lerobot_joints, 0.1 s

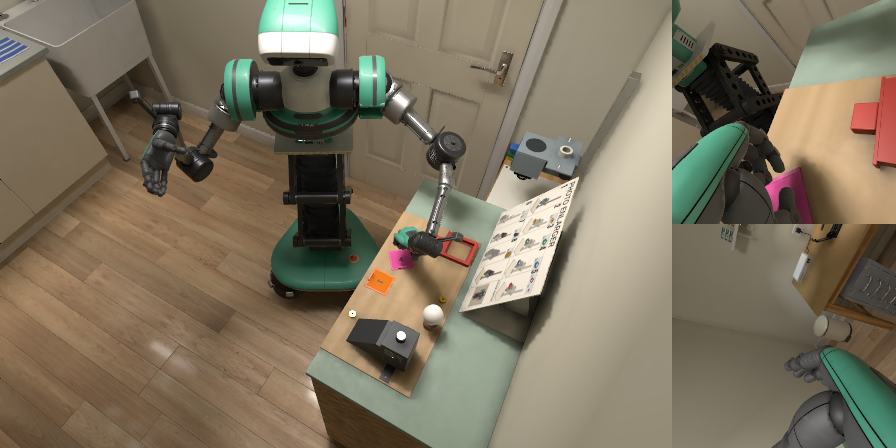R joints 30 35 24 137 47 -82 125, 473 -302 1317, 75 65 16, 64 -64 -43, 96, tips 15 -12 123, 21 106 124, 4 106 125, -13 107 122, -28 104 102. L joints 64 49 -64 73 96 -115 -141, 435 321 885, 0 -4 -100, 96 27 -1, 8, tips 17 -31 107, 18 -63 108, 6 -44 75, -10 -40 66, -21 -39 60. Torso joints 287. Base. Camera 1185 150 2064, -59 -5 -81, -2 100 -4
{"right_j1.pos": 29.6, "right_j2.pos": 34.7, "right_j3.pos": 24.5, "right_j4.pos": 137.0, "right_j5.pos": 46.8, "right_j6.pos": -81.9, "right_j7.pos": 124.9, "right_grip.pos": 100, "right_thumb_x.pos": 14.9, "right_thumb_y.pos": -12.0, "right_thumb_z.pos": 123.1, "right_index_x.pos": 21.1, "right_index_y.pos": 105.6, "right_index_z.pos": 124.2, "right_middle_x.pos": 3.9, "right_middle_y.pos": 106.3, "right_middle_z.pos": 125.3, "right_ring_x.pos": -12.5, "right_ring_y.pos": 106.7, "right_ring_z.pos": 121.6, "right_little_x.pos": -28.2, "right_little_y.pos": 104.4, "right_little_z.pos": 102.2, "left_j1.pos": 64.2, "left_j2.pos": 49.3, "left_j3.pos": -64.1, "left_j4.pos": 72.6, "left_j5.pos": 95.5, "left_j6.pos": -115.1, "left_j7.pos": -140.9, "left_grip.pos": 8, "left_thumb_x.pos": 17.2, "left_thumb_y.pos": -30.6, "left_thumb_z.pos": 106.6, "left_index_x.pos": 17.9, "left_index_y.pos": -63.4, "left_index_z.pos": 107.6, "left_middle_x.pos": 5.9, "left_middle_y.pos": -43.8, "left_middle_z.pos": 74.6, "left_ring_x.pos": -10.0, "left_ring_y.pos": -40.1, "left_ring_z.pos": 66.5, "left_little_x.pos": -20.8, "left_little_y.pos": -39.3, "left_little_z.pos": 59.8, "t1.pos": 286.6, "forward.pos": 0.0, "left.pos": 0.0, "turn_left.pos": 0.0}

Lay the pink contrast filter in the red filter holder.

{"right_j1.pos": 29.5, "right_j2.pos": 34.6, "right_j3.pos": 24.5, "right_j4.pos": 137.0, "right_j5.pos": 46.9, "right_j6.pos": -81.9, "right_j7.pos": 124.9, "right_grip.pos": 100, "right_thumb_x.pos": 14.9, "right_thumb_y.pos": -12.0, "right_thumb_z.pos": 123.1, "right_index_x.pos": 21.1, "right_index_y.pos": 105.6, "right_index_z.pos": 124.3, "right_middle_x.pos": 3.9, "right_middle_y.pos": 106.3, "right_middle_z.pos": 125.3, "right_ring_x.pos": -12.6, "right_ring_y.pos": 106.7, "right_ring_z.pos": 121.6, "right_little_x.pos": -28.2, "right_little_y.pos": 104.3, "right_little_z.pos": 102.2, "left_j1.pos": 73.1, "left_j2.pos": 41.5, "left_j3.pos": -75.4, "left_j4.pos": 64.4, "left_j5.pos": 95.0, "left_j6.pos": -114.7, "left_j7.pos": -147.9, "left_grip.pos": 8, "left_thumb_x.pos": 17.1, "left_thumb_y.pos": -30.5, "left_thumb_z.pos": 106.6, "left_index_x.pos": 17.8, "left_index_y.pos": -64.0, "left_index_z.pos": 107.8, "left_middle_x.pos": 5.8, "left_middle_y.pos": -43.9, "left_middle_z.pos": 74.0, "left_ring_x.pos": -10.6, "left_ring_y.pos": -40.4, "left_ring_z.pos": 65.8, "left_little_x.pos": -21.2, "left_little_y.pos": -39.3, "left_little_z.pos": 59.6, "t1.pos": 286.7, "forward.pos": -0.1, "left.pos": 0.0, "turn_left.pos": 0.0}
